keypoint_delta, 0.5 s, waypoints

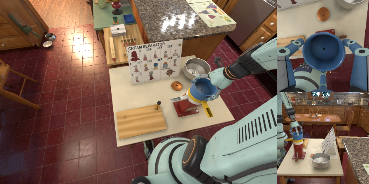R 352 503 303, -9 98 18, 88 16 -44, 115, tips 0 -64 147, 56 34 147, -57 34 147. Base. Camera 795, 0 88 47, 100 0 0

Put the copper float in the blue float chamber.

R500474500480497510520504490t500488500i511505500m491504500 B500500500
